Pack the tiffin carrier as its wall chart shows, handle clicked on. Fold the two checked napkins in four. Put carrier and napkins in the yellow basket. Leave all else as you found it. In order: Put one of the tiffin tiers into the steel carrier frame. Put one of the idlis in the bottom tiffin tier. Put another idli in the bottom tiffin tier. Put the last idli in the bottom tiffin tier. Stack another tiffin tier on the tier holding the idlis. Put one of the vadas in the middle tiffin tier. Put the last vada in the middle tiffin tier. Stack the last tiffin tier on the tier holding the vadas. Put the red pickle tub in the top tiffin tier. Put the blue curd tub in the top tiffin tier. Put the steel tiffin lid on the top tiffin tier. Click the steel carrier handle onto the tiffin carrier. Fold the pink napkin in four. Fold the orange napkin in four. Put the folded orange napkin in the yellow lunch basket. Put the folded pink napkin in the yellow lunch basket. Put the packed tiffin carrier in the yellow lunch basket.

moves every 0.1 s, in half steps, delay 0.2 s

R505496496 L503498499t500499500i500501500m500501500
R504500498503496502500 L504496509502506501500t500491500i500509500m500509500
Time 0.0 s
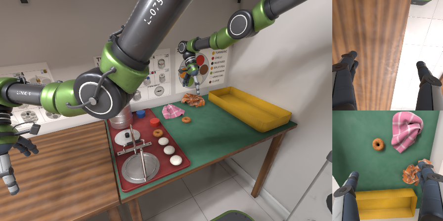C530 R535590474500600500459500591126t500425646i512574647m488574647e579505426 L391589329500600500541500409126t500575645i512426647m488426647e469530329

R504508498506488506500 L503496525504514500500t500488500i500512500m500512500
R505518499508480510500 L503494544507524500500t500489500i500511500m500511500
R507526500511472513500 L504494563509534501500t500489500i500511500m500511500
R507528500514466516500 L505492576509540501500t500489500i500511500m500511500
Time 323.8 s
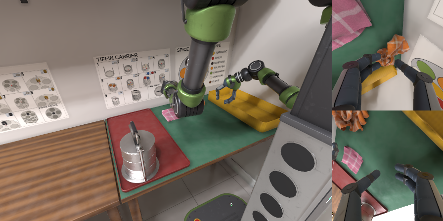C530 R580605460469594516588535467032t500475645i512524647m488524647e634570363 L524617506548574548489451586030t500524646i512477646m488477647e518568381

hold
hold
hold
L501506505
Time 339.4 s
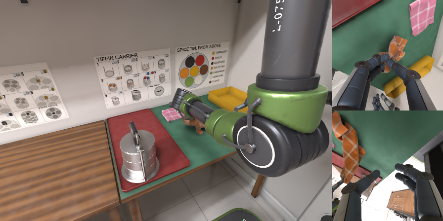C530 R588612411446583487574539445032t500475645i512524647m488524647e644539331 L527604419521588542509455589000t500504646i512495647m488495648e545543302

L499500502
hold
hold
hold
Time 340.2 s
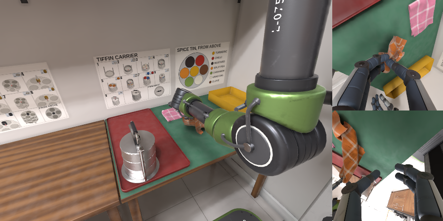C530 R588612411446583487574539445032t500475645i512524647m488524647e645539330 L527604420521588542509455589000t500504646i512495647m488495648e545544303

L516446519498494487500
L520446524498494487500
L526450530498494487500
L529454534499494490500
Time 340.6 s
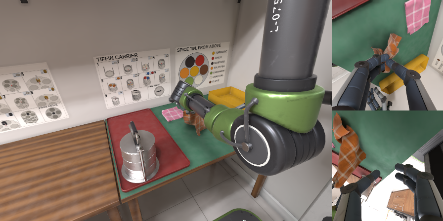C530 R588612411446583487574539445032t500475645i512524647m488524647e645539331 L528597422524587543504455589000t500504646i512495647m488495648e544544303

L532460536499496490500
L533462534499496490500
L529468529
L521476522500498493500
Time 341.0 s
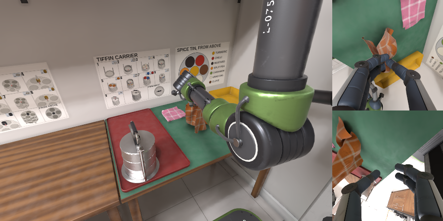C530 R588612411446583487574539445032t500475645i512524647m488524647e645539331 L533589428528586543498456590000t500504646i512495647m488495648e542544305

L513486513
hold
hold
hold
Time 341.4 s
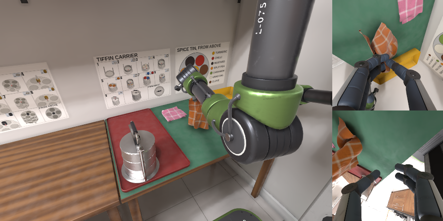C530 R588612411446583487574539445032t500475645i512524647m488524647e645539331 L537585432531585543495457590000t500504646i512495647m488495648e541545308

hold
hold
hold
hold
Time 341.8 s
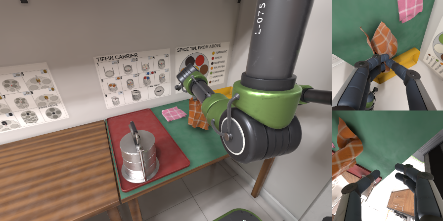C530 R588612411446583487574539445032t500475645i512524647m488524647e645539331 L537585432532585543495457590000t500504646i512495647m488495648e541545309

hold
hold
hold
hold
hold
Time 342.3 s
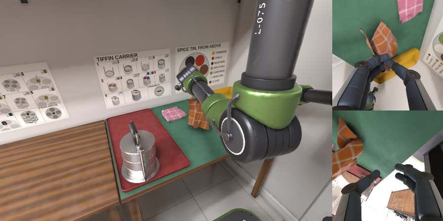C530 R588612411446583487574539445032t500475645i512524647m488524647e645539331 L537585432532585543495457590000t500504646i512495647m488495648e541545309

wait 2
L499500497500500507500
L499500495501502514500
L498502492500504523500
L496502491498506529500
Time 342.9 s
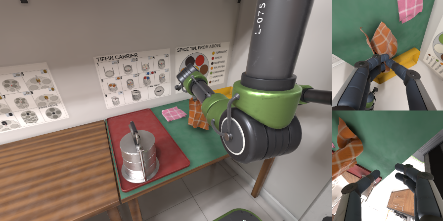C530 R588612411446583487574539445032t500475645i512524647m488524647e645539331 L537585432531585543495457590000t500504646i512495647m488495648e541545309

L497502489499508532500
L497502489498508534500
L496504488500508535500
L496504488500508535500
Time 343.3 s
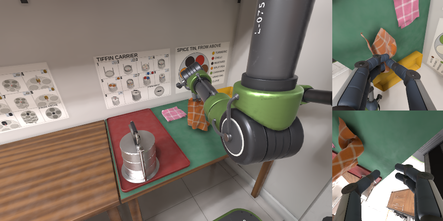C530 R588612411446583487574539445032t500475645i512524647m488524647e645539331 L536585431519589542504457590000t500504646i512495647m488495648e540545307

L496504488498510534500
L496504488496510533500
L496506488495512532500
L497506486495512532500
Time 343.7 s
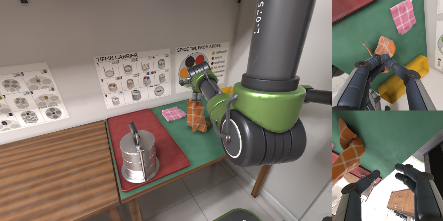C530 R588612411446583487574539445032t500475645i512524647m488524647e645539331 L535586429503591540517460590000t500504646i512495646m488495648e539544305

L497506486493512531500
L497506486494512534500
L497508486494512534500
L497508486493512531500
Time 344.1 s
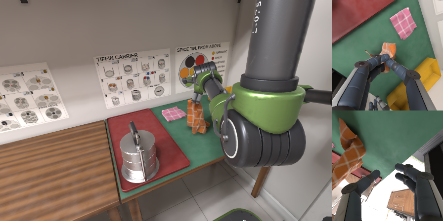C530 R588612411446583487574539445032t500475645i512524647m488524647e645539331 L534587427489592538530467589000t500504646i512496646m488495648e538544304

L496506488494510525500
L496504491496508518500
hold
L499502497499502506500
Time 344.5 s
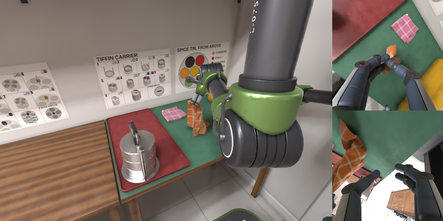C530 R588612411446583487574539445032t500475645i512524647m488524647e645539331 L533588425475590536541476588000t500504646i512496646m488495648e537544304

hold
hold
L501498498
hold
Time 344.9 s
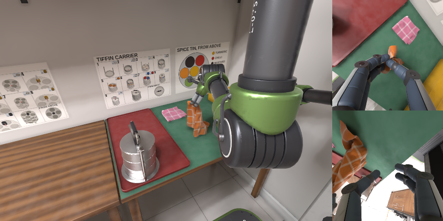C530 R588612411446583487574539445032t500475645i512524647m488524647e645539331 L533589425471589535544480588000t500504646i512496646m488495648e537544304

hold
hold
hold
hold
hold
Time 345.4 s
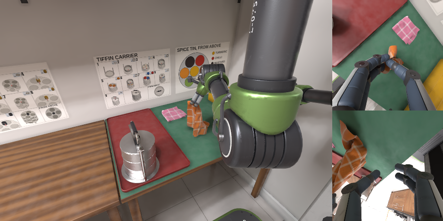C530 R588612411446583487574539445032t500475645i512524647m488524647e645539331 L533589425471589535544480588000t500504646i512496646m488495648e537544303

R494500499505498499500t500495500i500504500m500505500
R489500498513496498500t500493500i500507500m500507500
R482500498518496497500
R479500499520498498500
R478500498521498496500
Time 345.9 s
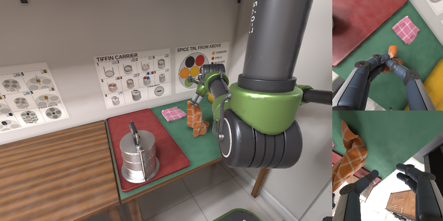C530 R587612411447584489575541447041t500470645i512528647m488529647e645539330 L533589425471589535544480588000t500504646i512496646m488495648e537544303

R476502497522498495500
R472502497525496494500
R469502497527494493500
R464502497530494493500
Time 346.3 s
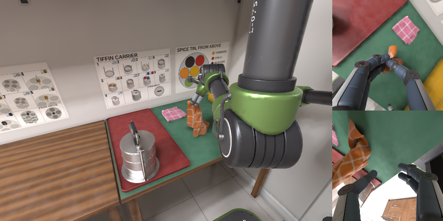C530 R583612411449586499576545453046t500468645i512531647m488531647e650538329 L533589425471589535544480588000t500504646i512496646m488495648e537544303

R462504498533494492500
R457504497533492492500
R455506496537492490500
R451504496540492489500
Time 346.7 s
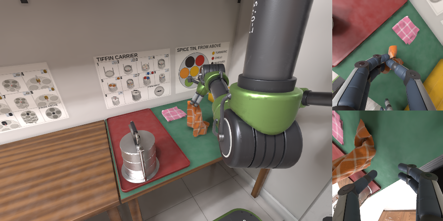C530 R577613411453587512580548464046t500468645i512531647m488531647e658537331 L533589425471589535544480588000t500504646i512496646m488495648e537544303

R449506495541492487500
R448504494541494487500
R446506493542494486500
R445508490541496483500
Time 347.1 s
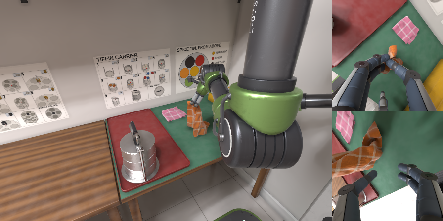C530 R569614411457586529585549479046t500468645i512531647m488531647e666538339 L533589425471589535544480588000t500504646i512496646m488495648e537544303

R443508489541496483500
R445508487539500482500
R446508485540502480500
R448508485539504479500
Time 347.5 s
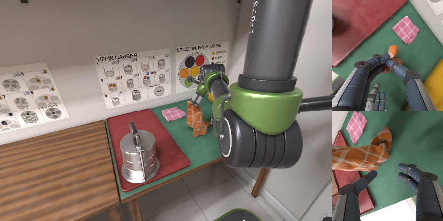C530 R560615411464581548590544492046t500468645i512531647m488531647e668540352 L533589425471589535544480588000t500504646i512496646m488495648e537544303

R451508484535506477500
R454508486532508478500
R457508486531508477500
R462508486526510476500
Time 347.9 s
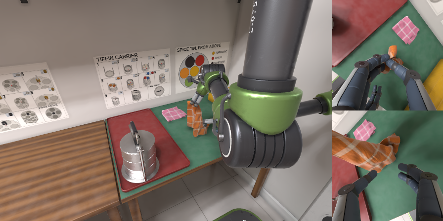C530 R552617409475572565594534499046t500468645i512531647m488531647e660543362 L533589425471589535544480588000t500504646i512496646m488495648e537544303

R463508487525510475500
R468508487522512476500
R470506488521512478500
R473504491518512478500
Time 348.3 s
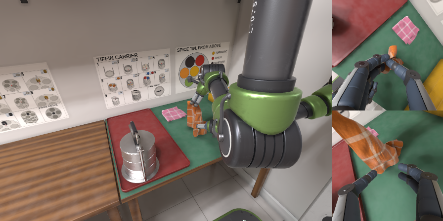C530 R546618407488563577598521498046t500468645i512531647m488531647e647545365 L533589425471589535544480588000t500504646i512496646m488495648e537544303

R475502492516512477500
R477502491515510476500
R481504493514510478500
R487502494509506485500
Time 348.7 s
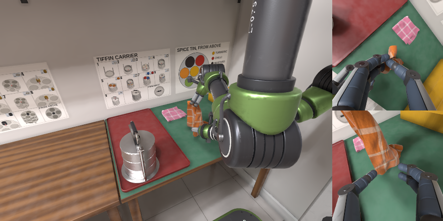C530 R541619406501555584599508493046t500468645i512531647m488531647e634546365 L533589425471589535544480588000t500504646i512496646m488495648e537544303

R493502496505504491500
hold
hold
hold
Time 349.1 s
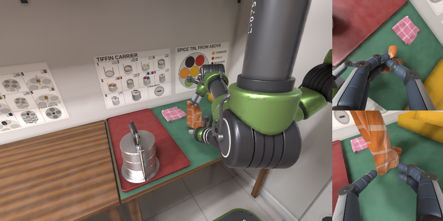C530 R539619405509550586599500489046t500468645i512531647m488531647e624545363 L532589425471589535544480588000t500504646i512496646m488495648e537544303

hold
R499500506
R496502514503500499500
R492506521
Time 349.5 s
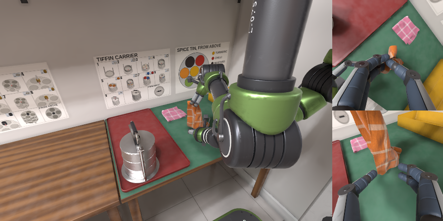C530 R539619405509550586599500489046t500468645i512531647m488531647e623544363 L533589425471589535544480588000t500504646i512496646m488495648e537544303

R489508526504502500500
R487510529504502500500
R487510532504502500500
R490510531505502499500
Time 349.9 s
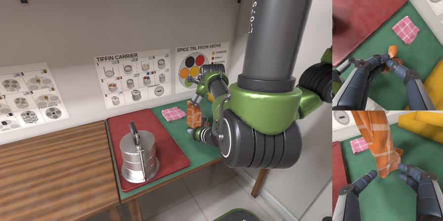C530 R537620409510548587599500489046t500468645i512531647m488531647e621544364 L533589425471589535544480588000t500504646i512496646m488495648e537544303

R495510532
R507510527504500500500
R519508523
R529508518502500501500
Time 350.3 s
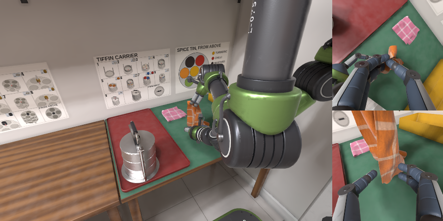C530 R536622415511546588599500488046t500468645i512531647m488531647e615543364 L533589425471589535544480588000t500504646i512496646m488495648e537544303

R533506515
R529504511
R523502509
hold
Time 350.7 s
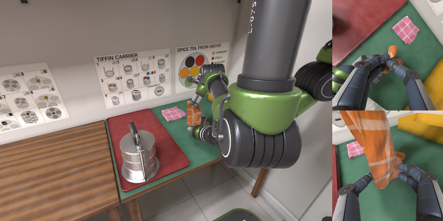C530 R540623418511545588599500488046t500468645i512531647m488531647e617543365 L533589425471589535544480588000t500504646i512496646m488495648e537544303

hold
hold
hold
hold
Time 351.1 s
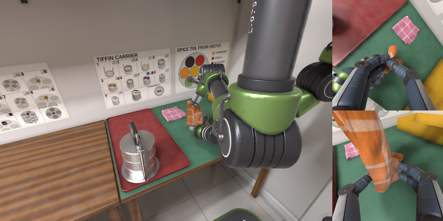C530 R542624419511545588599500488046t500468645i512531647m488531647e620544366 L533589425471589535544480588000t500504646i512496646m488495648e537544303

hold
R501498498t500505500i500495500m500495500
R498498499
R495498497t500505500i500495500m500495500
R495498497t500505500i500495500m500495500
R493498496t500505500i500495500m500495500
R494498499t500505500i500495500m500495500
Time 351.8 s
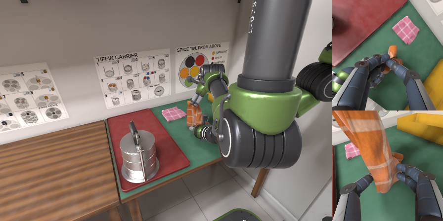C530 R541624419511545588599500488037t500472645i512527647m488527647e619544366 L533589425471589535544480588000t500504646i512496646m488495648e537544303

R494498499t500505500i500495500m500495500
R495498497t500505500i500495500m500495500
R495498497t500505500i500495500m500495500
R495498497t500505500i500495500m500495500
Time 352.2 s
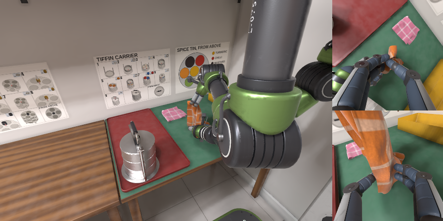C530 R540624419511545589599500488026t500478645i512521647m488521647e618543366 L533589425471589535544480588000t500504646i512496646m488495648e537544303

R495498497t500505500i500495500m500495500
R494498499t500505500i500495500m500495500
R494498499t500505500i500495500m500495500
R494496499t500505500i500495500m500495500
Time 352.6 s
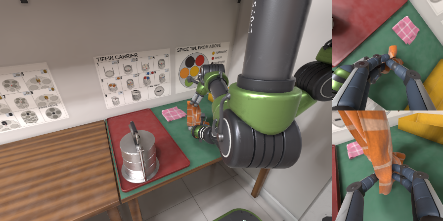C530 R539624418511545589599500488014t500484645i512516647m488515647e617543366 L533589425471589535544480588000t500504646i512496646m488495648e537544303

Rt500505500i500495500m500495500
Rt500505500i500495500m500495500
Rt500505500i500495500m500495500
Rt500505500i500495500m500495500
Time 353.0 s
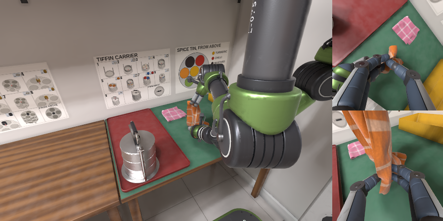C530 R538623418511545588599500488003t500490645i512510647m488510647e616543366 L533589425471589535544480588000t500504646i512496646m488495648e537544303

Rt500505500i500494500m500495500
Rt500505500i500494500m500494500
Rt500506498i500495498m500494498
Rt500515492i500488494m500487494
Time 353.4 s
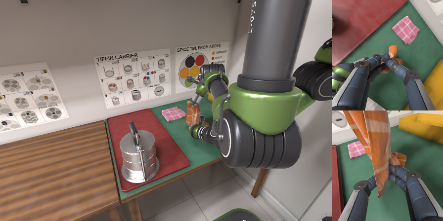C530 R538623418511545588599500488000t500494647i512506648m488506648e616543365 L533589425471589535544480588000t500504646i512496646m488495648e537544303

Rt500523487i500481490m500481490
Rt500524486i500480490m500480489
Ri500481490
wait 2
Rt500520488i500484491m500483491
Rt500508494i500494495m500493495
Rt500495499i500505499m500504499
Rt500490500i500509500m500508499
Rt500489501i500510501m500509500
hold
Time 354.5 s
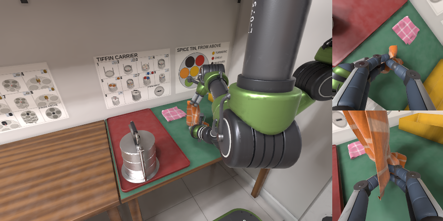C530 R538623418511545588599500488000t500495644i512504646m488505646e616543366 L533589425471589535544480588000t500504646i512496646m488495648e537544303

Rt500498500i500502500m500503500
hold
Rt500501500m500499500
Rt500504498i500496498m500497499
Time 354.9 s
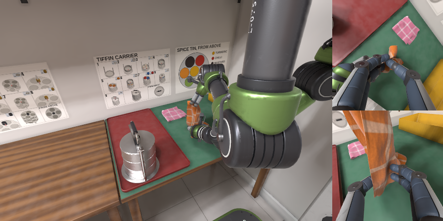C530 R538623418511545588599500488011t500485645i512513647m488513646e616543365 L533589425471589535544480588000t500504646i512496646m488495648e537544303

R500498496t500510496i500492497m500493498
R499498490t500502499i500498499m500499499
R497496486t500505498i500496499m500496499
R496496484t500506497i500495498m500495498
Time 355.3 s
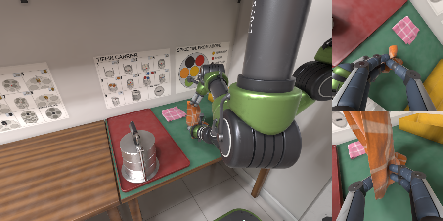C530 R538623418511545588599500488004t500489644i512510645m488511645e616543365 L533589425471589535544480588000t500504646i512496646m488495648e537544303

R494496482t500505498i500496499m500496499
R494496482t500501500i500499500m500499500
R494496482t500498502i500501501m500501501
R494496482t500497502m500502501
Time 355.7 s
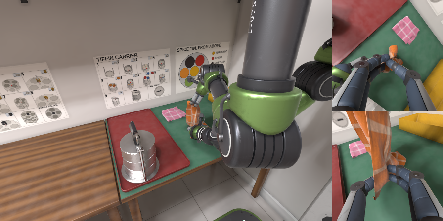C530 R537623416511545588599500488000t500494642i512507644m488507644e615543365 L533589425471589535544480588000t500504646i512496646m488495648e537544303

R495496485i500502501m500502501
Rt500498501
Rt500498501m500502501
Ri500501501
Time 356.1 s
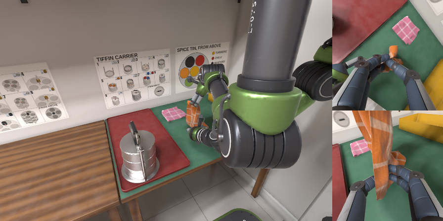C530 R536622413511545589599500488000t500492644i512508645m488508645e614542364 L533589425471589535544480588000t500504646i512496646m488495648e537544303

hold
hold
hold
hold
